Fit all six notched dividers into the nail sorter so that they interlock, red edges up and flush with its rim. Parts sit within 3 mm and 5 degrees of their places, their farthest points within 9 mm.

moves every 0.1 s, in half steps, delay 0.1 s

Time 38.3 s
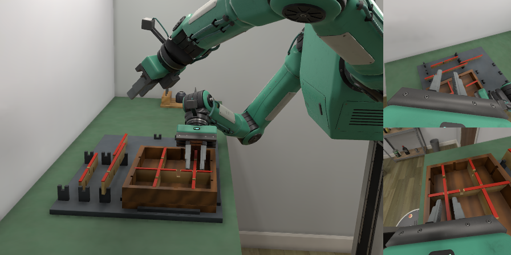C517 R507618516497564423400500504027e556622628 L467569505442570542558499581027e538500403

R502482501e495502493 L465548526497530497500e462530520
R500470503 L460552529497534497500e458540522
R499448507 L460554529497534497500
R496430515 L463552529497534497500
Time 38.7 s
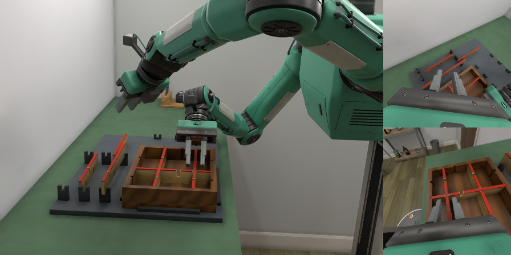C517 R507614516497564423400500504027e555622627 L460578510453572552574499568027e532505406

R485424527 L464554530494536498500
R472430542 L463554529496536499500
R457446560 L461554527496534499500
R445464574 L461554527496534499500
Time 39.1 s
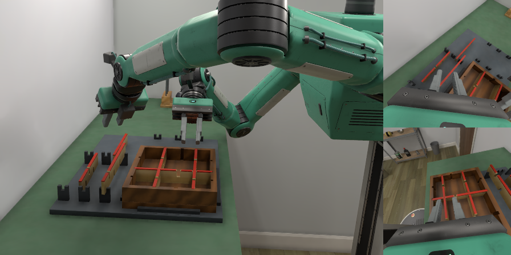C517 R502599523497564423400500504027e547616629 L451590516469574559588499547027e523517412

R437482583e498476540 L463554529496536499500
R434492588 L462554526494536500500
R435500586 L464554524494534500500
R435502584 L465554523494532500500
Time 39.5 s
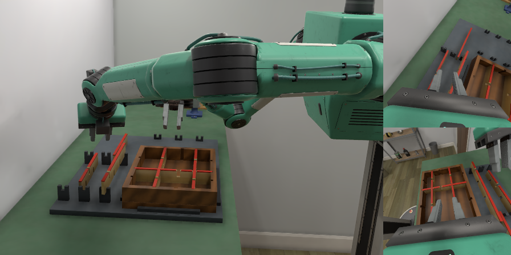C517 R486597543497564423400500504027e546608640 L442604523488577563598499520027e512538423

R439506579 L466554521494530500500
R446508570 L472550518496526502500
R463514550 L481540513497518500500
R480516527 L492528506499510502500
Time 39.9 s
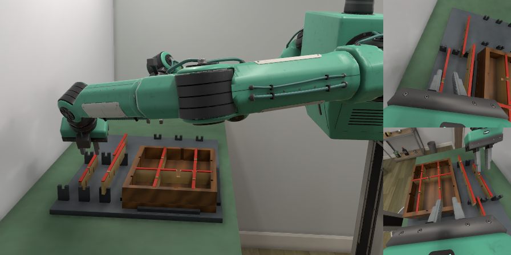C517 R475598557497564423400500504027e546605645 L436614527499578562600499502027e508547434

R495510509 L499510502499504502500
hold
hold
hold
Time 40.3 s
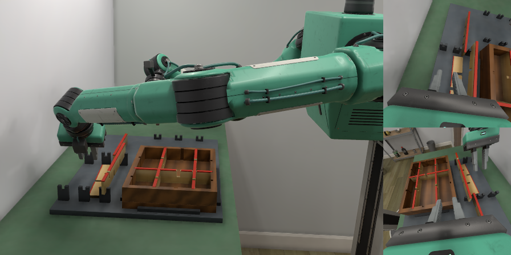C517 R474600559497564423400500504027e546605646 L435616527501579561600500499027e507550438

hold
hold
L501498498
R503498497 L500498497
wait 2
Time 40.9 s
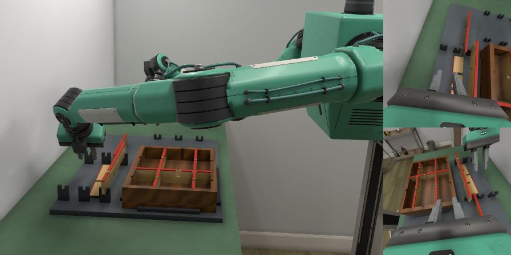C517 R474601559497564423400500504027e546605646 L435616527501579561600500499027e507550438

hold
L499504504502498501540
L495510509503498500540
L493518515506498500540
L491522516506498500540
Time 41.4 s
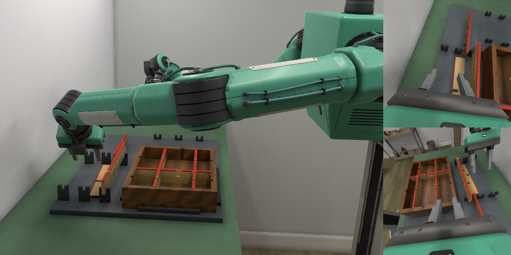C517 R474601559497564424400500504027e546605646 L433619529500578563600500500071e506553440

L494524513503498500539
L498522512503498500500
L501524508
L500524506
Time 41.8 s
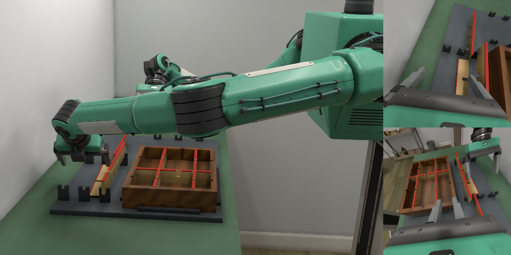C517 R474601559497564423400500504027e546605646 L432624531500576565600499501110e506556443

L500520503
L504518501
L503512500
L503510500
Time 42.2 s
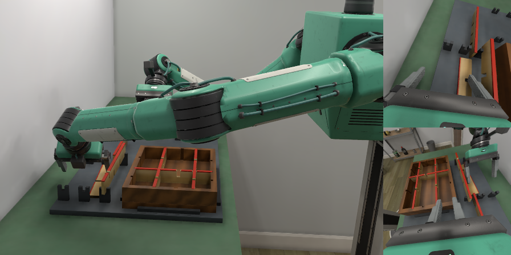C517 R474601559497564423400500504027e546605646 L432628532500576565600499502110e506559445

hold
hold
hold
L501500498
L498502499499500502500
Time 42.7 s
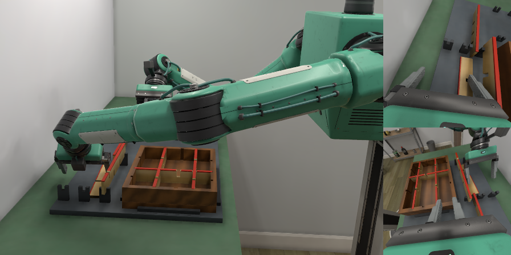C517 R474601559497564423400500504027e546605646 L432629532500576565600499502110e506560445

hold
R501498498 L501502498
hold
hold
L498502499500500500460
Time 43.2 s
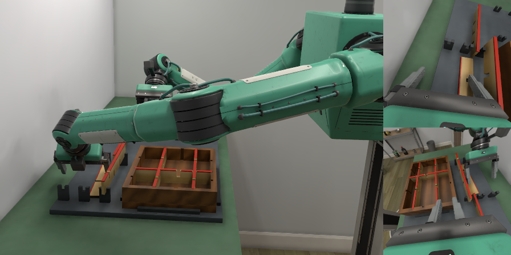C517 R474600559497564423400500504027e546605646 L432629532500576565600499502110e506560446

L493502499499500502460
L490502499500500503460
L490502499500500503460
L491502498499500502460
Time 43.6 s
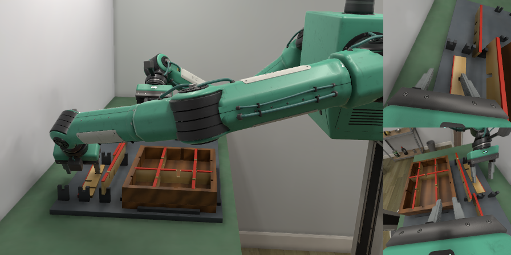C517 R474600559497564423400500504027e546605646 L430629532500576565600499502058e506561448

L493502499
L497502500
hold
hold
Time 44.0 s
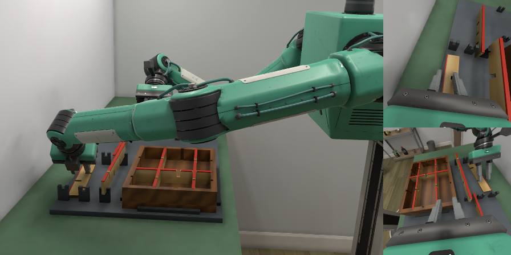C517 R474600559497564423400500504027e546605646 L428629532499577564600499502028e505561450

R492500494503500500528 L503488500
R479504485506500500500 L504470498
R459510471510498501500e454488458 L504442495
R441514461516496500500e437480441 L508422491
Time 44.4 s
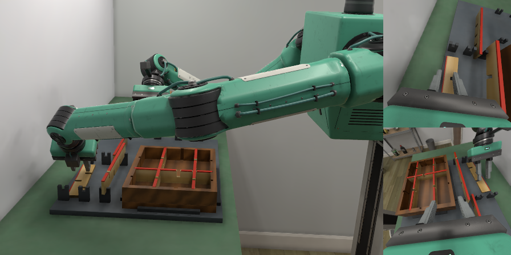C517 R470601557498566425400500504055e544604644 L428626532499577564600499502028e505559449

R426518451520496501500 L513412485503500500500e501450467
R418522449523496501500 L521414478
R416524447523496501500 L534420466506500500500
R418526449523496501500 L549430455507500501500
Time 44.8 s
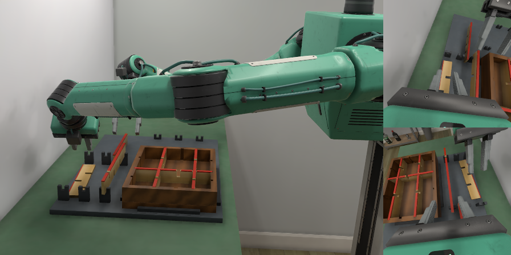C517 R454606547500576435400500500055e529598631 L431608529499576565600500502028e506549440

R419532450521496502500 L564452439510500501500
R424536454519496503500 L575474430511502499500
R434544460517498501500 L576494428511502499500
R448548469514498502500 L570504436508500499500
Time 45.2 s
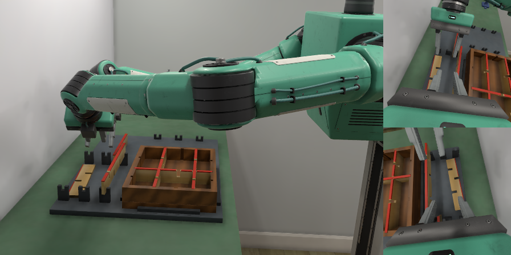C517 R437614536503585447400501496055e516587614 L444600515499571570600500502028e514545420

R467544483509500502500 L550510456506500500500e540510447
R487532494 L531510476504502498500e522510474
R497518503 L514506493e504506495
R500506503 L507502501500500500500
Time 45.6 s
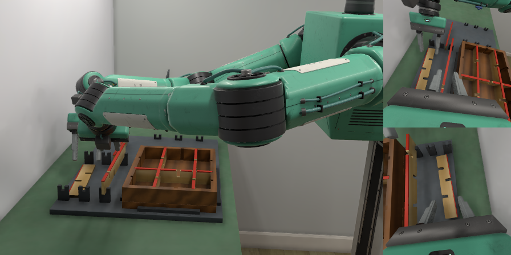C517 R431622532502588452400500496055e512582603 L453602507499568573600499502028e523546407

R502500501502500501500
hold
hold
R503506500
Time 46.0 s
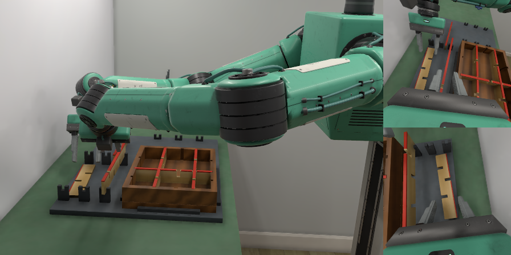C517 R431623532502588453400500496055e512582603 L454602506499568573600499502028e524546406

R503514500
R503522497
R501526496502500501500
R501522496
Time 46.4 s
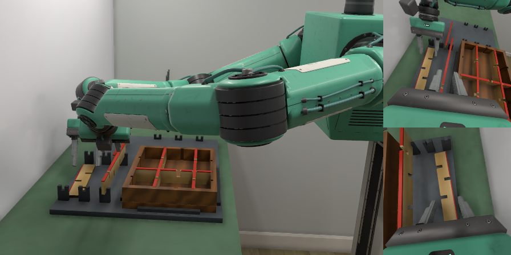C517 R431627532502588453400500496055e512583602 L453602507499568573600499502028e524546406

R503516497
hold
hold
hold
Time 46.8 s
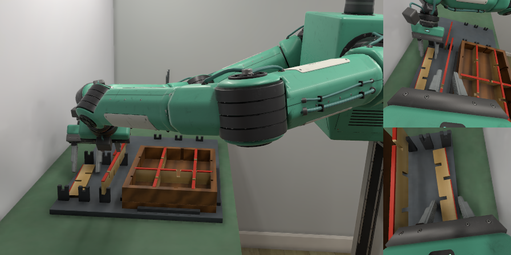C517 R431630531502589453400500495055e512584600 L453602507499568573600499502028e524546406

hold
hold
R503496505
hold
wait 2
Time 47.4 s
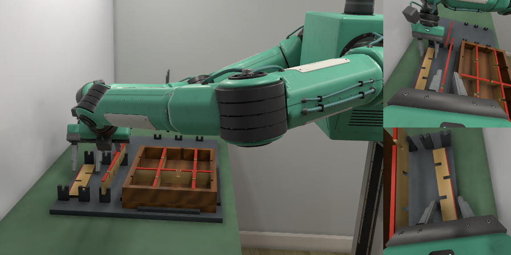C517 R431630531502589453400499496055e512584601 L453602507499568573600499502028e524546406

R503498500500500500460
R502498501500500500460
R503498503499500502460
R503498503499500502490
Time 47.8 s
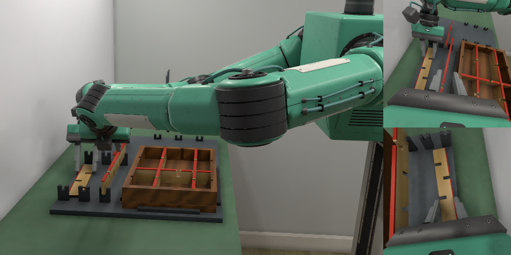C517 R430630531502588453400500496035e512584601 L453602507499568573600499502028e524546406

R503498503500500500490
R502498501500500500490
L502498501
hold
hold
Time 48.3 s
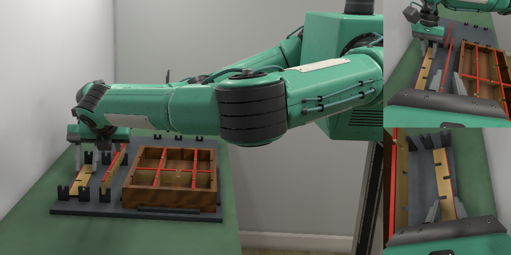C517 R430630531501588453400499496035e513584601 L453602506499568573600499502028e524546406

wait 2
R504484501
R504468501
R503446503
R503430503e490476497 L504496501
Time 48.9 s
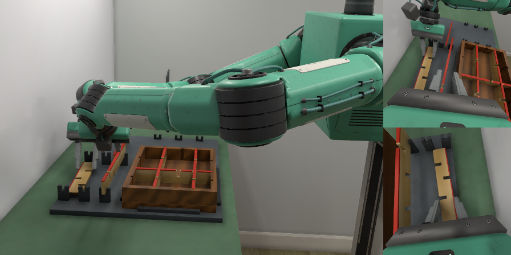C517 R431627531501588453400499496035e512583602 L453602507499568573600499502028e524546406

R503420503e488472495
R504418501 L503498500
R506416502500498500500
R507416504500496503500
